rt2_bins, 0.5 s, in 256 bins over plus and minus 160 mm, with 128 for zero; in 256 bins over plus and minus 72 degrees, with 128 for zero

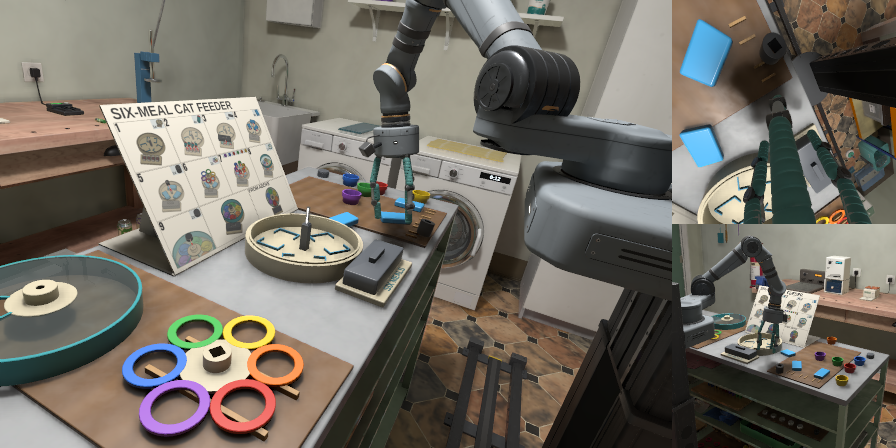R 397 -184 88, -23 2 -97, -95 -24 22, 79. Base. Camera 212 685 409, 33 -86 -39, -90 -41 13

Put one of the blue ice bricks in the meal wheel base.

0 143 33 111 125 110 72 97 128 128 128
